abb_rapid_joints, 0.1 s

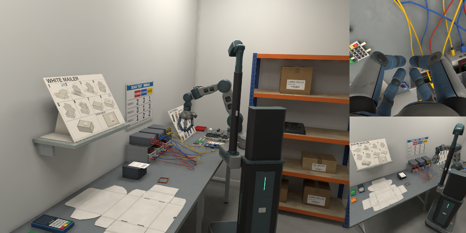R joints -22 -44 13 105 5 57 -19, 388 408 180, 8 6 -100, 16 98 7, 17, tips 0 -18 158, 18 0 158, 0 18 158, -19 0 158. Torso joints 583. Base. Camera -1812 789 731, 97 -13 -20, -13 -99 3
MoveAbsJ [-22.2,-43.9,12.9,105.0,5.3,57.0,-19.1], vmax, fine, tool0;
g_MoveTo 17.5;
Set_thumb [0.0,-18.4,157.5];
Set_index [18.0,0.0,157.5];
Set_middle [0.0,18.1,157.5];
Set_ring [-18.5,0.0,157.7];
Set_torso [583.2];
Set_base [0.0,0.0,0.0];

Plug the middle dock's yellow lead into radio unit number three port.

MoveAbsJ [-20.7,-46.3,5.8,114.6,8.7,54.0,-7.9], vmax, fine, tool0;
g_MoveTo 17.9;
Set_thumb [0.0,-18.1,157.4];
Set_index [18.2,0.0,157.0];
Set_middle [0.0,18.6,157.3];
Set_ring [-19.1,0.0,157.2];
Set_base [-0.1,0.0,0.0];
